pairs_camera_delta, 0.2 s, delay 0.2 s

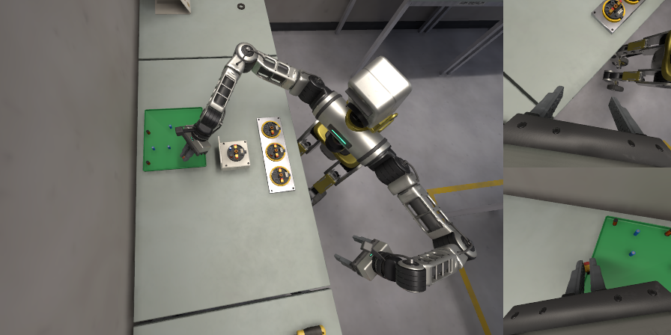R -260 -43 899, -58 60 55, -60 -77 21, 11. L 320 269 769, -36 0 93, 77 -57 30, 84. Base. Camera 953, 10 -34 -93

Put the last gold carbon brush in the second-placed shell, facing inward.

R: position x=+92 y=+70 z=-16 rotation rx=+3.1 ry=-10.3 rz=-29.1 grip=-11 | L: position x=+0 y=+0 z=+0 | base forward=+0 left=+0 turn_left=+0.0
